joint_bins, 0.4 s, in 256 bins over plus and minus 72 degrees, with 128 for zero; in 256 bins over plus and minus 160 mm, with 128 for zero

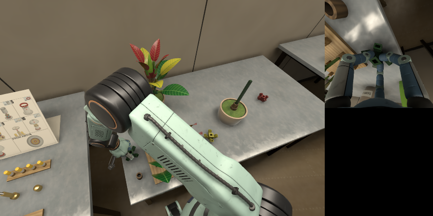R joints -38 52 99 -28 36 34, 375 251 34, -1 -26 -97, 88 46 -13, 17, tips 0 -20 145, 8 5 141, -16 13 145. Torso joints 288. Base. Head -20 53. Camera 42 185 811, 57 -21 -80, -34 -94 0

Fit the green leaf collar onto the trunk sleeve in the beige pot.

128 110 134 135 139 117 5 128 128 128 128 128 129 127 127 128 128 128 128 128 128 128
